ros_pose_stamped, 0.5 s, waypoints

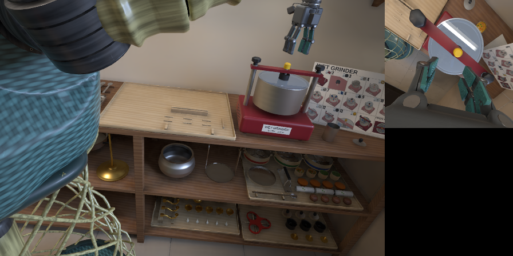R 886 -305 377, 0 -1 -100, 83 -56 1, 58. Base. Camera -118 -574 581, 69 49 -54, 63 -77 10
pose: {position: {x: 0.8857, y: -0.3054, z: 0.3767}, orientation: {x: 0.882, y: 0.470, z: 0.000, w: 0.004}}
gripper: {position: 0.0580}
base: {forward: 0.0000, left: 0.0000, turn_left: 0.000}

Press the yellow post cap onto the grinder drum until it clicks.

pose: {position: {x: 0.8170, y: -0.3508, z: 0.3947}, orientation: {x: 0.885, y: 0.465, z: -0.004, w: -0.002}}
gripper: {position: 0.0802}
base: {forward: 0.0001, left: 0.0000, turn_left: 0.000}
